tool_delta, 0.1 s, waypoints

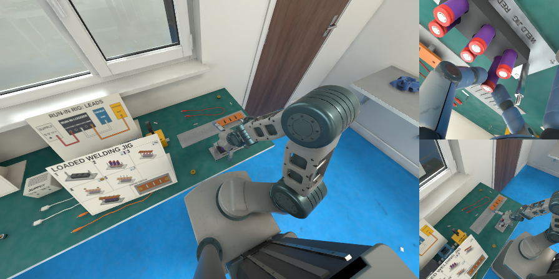R 69 679 422, -22 87 44, -89 0 -45, 15, tips 0 -16 158, 111 0 148, 0 17 158, -111 0 148. Base. Head -23 57. Camera 766, 0 84 54, 100 0 0

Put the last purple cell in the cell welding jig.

R507500508500499500486t500502499i502500498m500497499r497500498 B500500500 E501497
